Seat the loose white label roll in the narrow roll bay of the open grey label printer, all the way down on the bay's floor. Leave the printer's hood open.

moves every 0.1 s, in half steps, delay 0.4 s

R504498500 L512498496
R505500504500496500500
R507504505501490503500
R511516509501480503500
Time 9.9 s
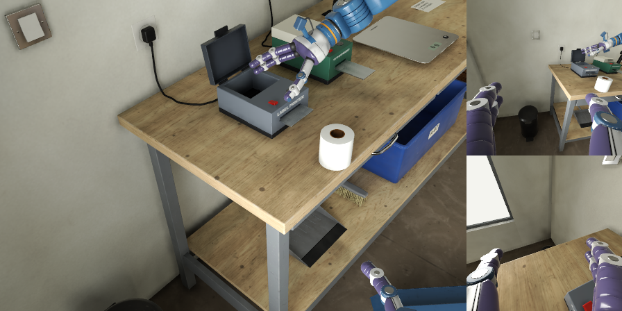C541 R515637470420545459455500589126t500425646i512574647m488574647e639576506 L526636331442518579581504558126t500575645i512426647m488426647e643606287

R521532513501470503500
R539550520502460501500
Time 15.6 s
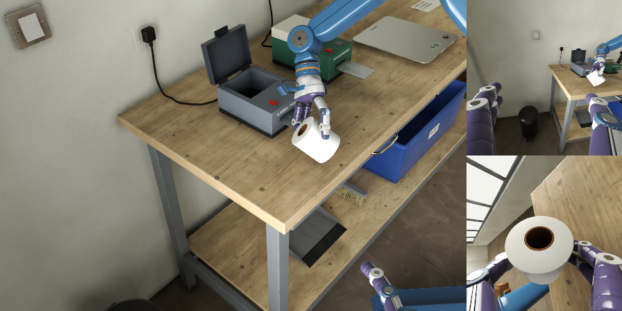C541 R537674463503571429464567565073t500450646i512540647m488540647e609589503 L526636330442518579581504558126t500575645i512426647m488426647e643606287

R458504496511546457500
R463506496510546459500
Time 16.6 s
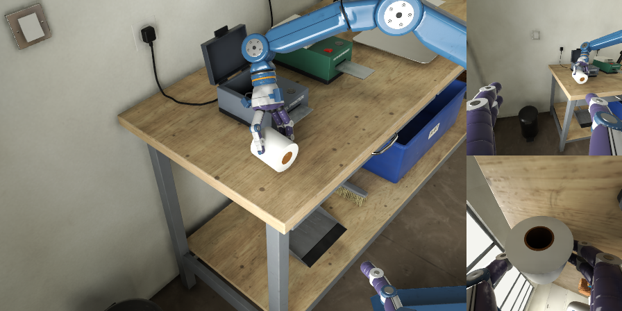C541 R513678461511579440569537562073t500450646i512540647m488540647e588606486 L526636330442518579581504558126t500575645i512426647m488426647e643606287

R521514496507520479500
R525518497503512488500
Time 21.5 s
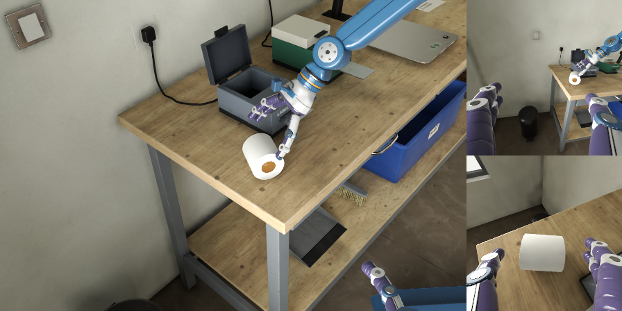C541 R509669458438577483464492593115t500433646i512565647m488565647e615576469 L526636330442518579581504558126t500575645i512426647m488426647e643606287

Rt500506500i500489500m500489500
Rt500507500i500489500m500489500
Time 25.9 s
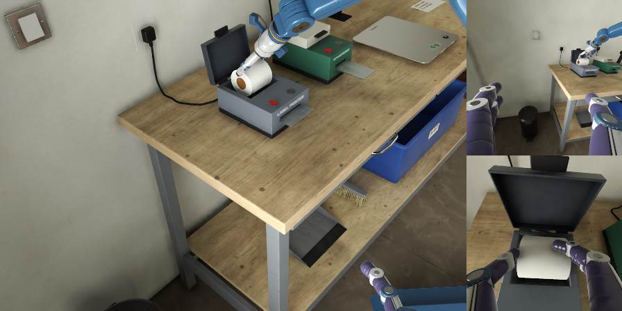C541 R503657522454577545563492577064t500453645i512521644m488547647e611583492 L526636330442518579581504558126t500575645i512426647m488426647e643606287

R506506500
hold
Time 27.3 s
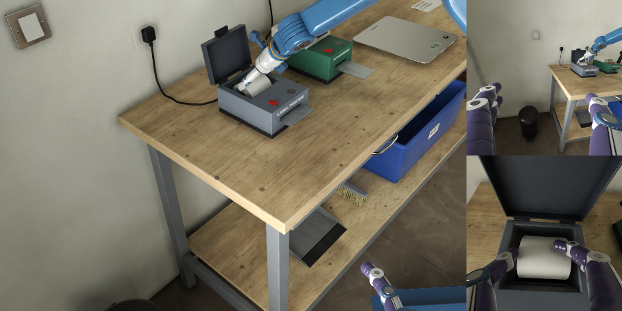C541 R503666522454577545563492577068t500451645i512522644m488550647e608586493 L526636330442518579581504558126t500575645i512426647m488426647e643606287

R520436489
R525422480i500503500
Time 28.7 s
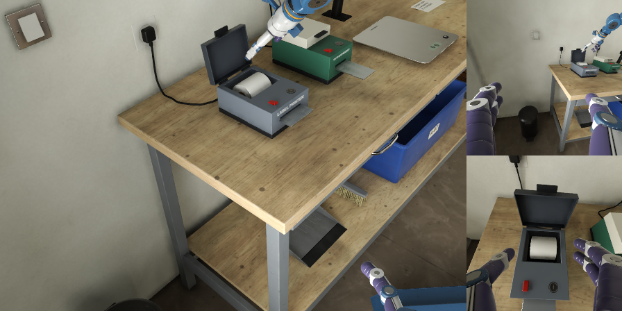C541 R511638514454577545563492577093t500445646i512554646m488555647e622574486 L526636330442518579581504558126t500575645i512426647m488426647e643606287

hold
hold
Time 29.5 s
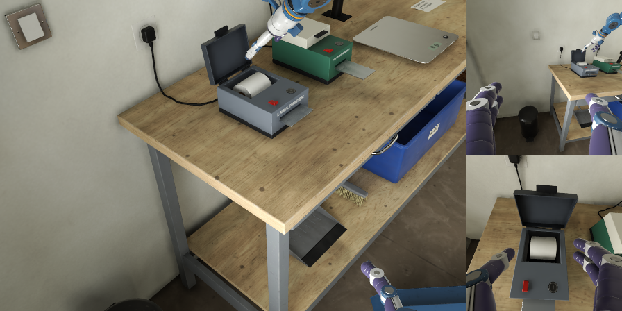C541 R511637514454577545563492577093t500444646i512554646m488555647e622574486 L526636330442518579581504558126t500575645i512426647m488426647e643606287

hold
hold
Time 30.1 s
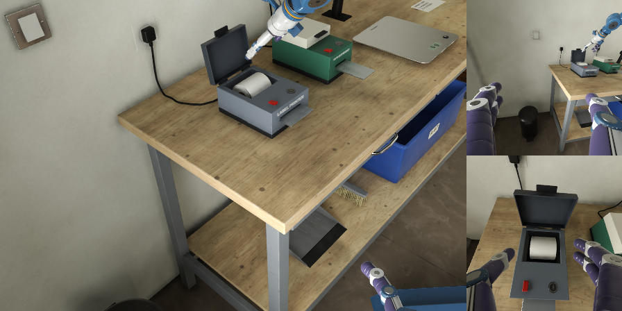C541 R511637514454577545563492577093t500445646i512554646m488555647e622574486 L526636330442518579581504558126t500575645i512426647m488426647e643606287

hold
hold
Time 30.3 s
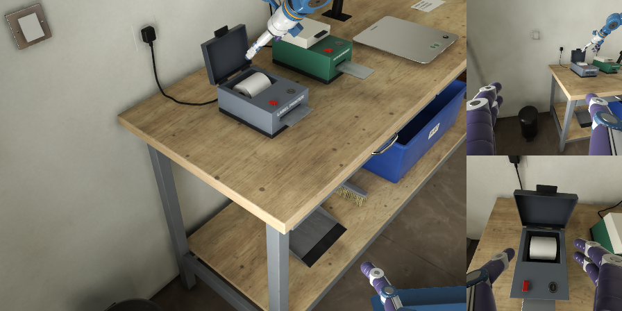C541 R511637514454577545563492577093t500444646i512554646m488555647e622574486 L526636330442518579581504558126t500575645i512426647m488426647e643606287

hold
hold
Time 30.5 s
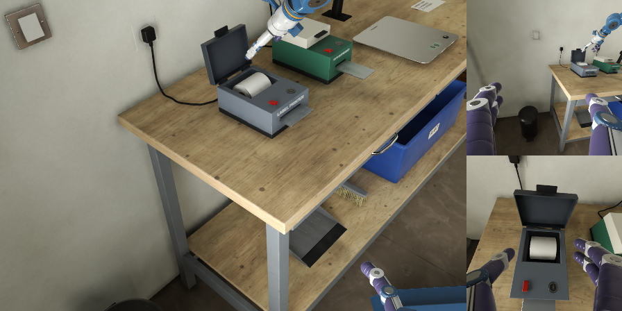C541 R511637514454577545563492577093t500444646i512554646m488555647e622574486 L526636330442518579581504558126t500575645i512426647m488426647e643606287

done
